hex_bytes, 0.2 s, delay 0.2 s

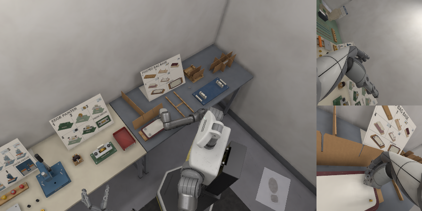R 100 1689 974, 0 100 0, -6 0 100, 14, tips 16 34 135, 26 64 135, 7 64 136, -12 47 60. L -271 1247 279, -19 -17 97, 98 -2 19, 104, tips 9 10 133, 25 -112 135, 7 -113 135, -11 -113 131. Base. Camera 1735, 4 84 54, 100 -4 0

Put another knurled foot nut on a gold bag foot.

8008008008098052E4D677FF7F180580281080180080F7FF80080080080580A804800800800000800800800800800800800800800800800800800800800
